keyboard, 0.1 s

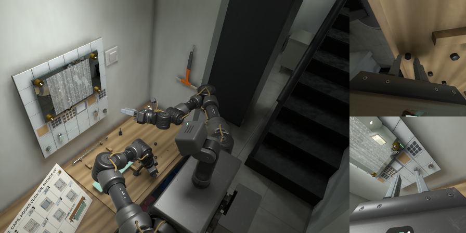R -144 924 951, -95 8 31, 30 54 79, 37. L 28 1271 821, 27 95 16, -52 0 85, 32. Base. Camera 1315, 8 70 71, 99 -12 0

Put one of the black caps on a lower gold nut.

L> f1
